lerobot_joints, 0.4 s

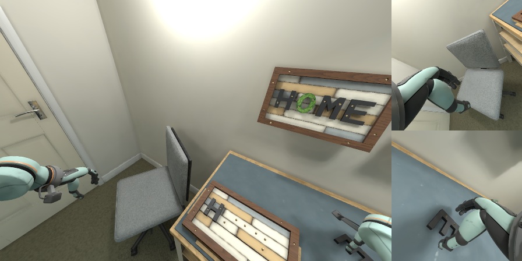R joints -12 40 20 118 50 -116 106, 305 -547 58, 0 1 -100, 29 -96 -1, 71, tips 13 -3 104, 18 81 105, 4 81 105. L joints 86 110 -96 129 81 -42 52, 412 369 208, 0 1 -100, -98 18 0, 41, tips 13 -12 105, 18 -66 105, 3 -66 106. Torso joints 273. Base. Head 0 27. Camera 134 0 622, 84 0 -54, 0 -100 0
{"right_j1.pos": -11.8, "right_j2.pos": 40.4, "right_j3.pos": 20.1, "right_j4.pos": 117.8, "right_j5.pos": 49.6, "right_j6.pos": -115.8, "right_j7.pos": 106.0, "right_grip.pos": 89, "right_thumb_x.pos": 13.2, "right_thumb_y.pos": -2.7, "right_thumb_z.pos": 103.9, "right_index_x.pos": 17.9, "right_index_y.pos": 81.4, "right_index_z.pos": 105.2, "right_middle_x.pos": 3.6, "right_middle_y.pos": 81.4, "right_middle_z.pos": 105.0, "left_j1.pos": 86.0, "left_j2.pos": 109.9, "left_j3.pos": -95.7, "left_j4.pos": 128.9, "left_j5.pos": 80.8, "left_j6.pos": -42.1, "left_j7.pos": 51.6, "left_grip.pos": 51, "left_thumb_x.pos": 12.7, "left_thumb_y.pos": -12.4, "left_thumb_z.pos": 104.6, "left_index_x.pos": 18.0, "left_index_y.pos": -66.5, "left_index_z.pos": 105.5, "left_middle_x.pos": 3.2, "left_middle_y.pos": -66.4, "left_middle_z.pos": 105.7, "t1.pos": 273.3, "forward.pos": 0.0, "left.pos": 0.0, "turn_left.pos": 0.0, "pan.pos": -0.1, "tilt.pos": 27.2}

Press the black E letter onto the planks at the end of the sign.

{"right_j1.pos": -12.6, "right_j2.pos": 40.9, "right_j3.pos": 20.1, "right_j4.pos": 115.7, "right_j5.pos": 47.7, "right_j6.pos": -112.3, "right_j7.pos": 104.7, "right_grip.pos": 89, "right_thumb_x.pos": 13.2, "right_thumb_y.pos": -3.0, "right_thumb_z.pos": 103.9, "right_index_x.pos": 17.8, "right_index_y.pos": 81.2, "right_index_z.pos": 105.1, "right_middle_x.pos": 3.6, "right_middle_y.pos": 81.6, "right_middle_z.pos": 105.0, "left_j1.pos": 86.1, "left_j2.pos": 109.9, "left_j3.pos": -95.7, "left_j4.pos": 128.9, "left_j5.pos": 80.8, "left_j6.pos": -42.2, "left_j7.pos": 51.6, "left_grip.pos": 52, "left_thumb_x.pos": 12.7, "left_thumb_y.pos": -12.4, "left_thumb_z.pos": 104.6, "left_index_x.pos": 17.9, "left_index_y.pos": -66.6, "left_index_z.pos": 105.5, "left_middle_x.pos": 3.2, "left_middle_y.pos": -66.5, "left_middle_z.pos": 105.6, "t1.pos": 273.1, "forward.pos": 0.0, "left.pos": 0.1, "turn_left.pos": 0.0, "pan.pos": 0.0, "tilt.pos": 27.3}
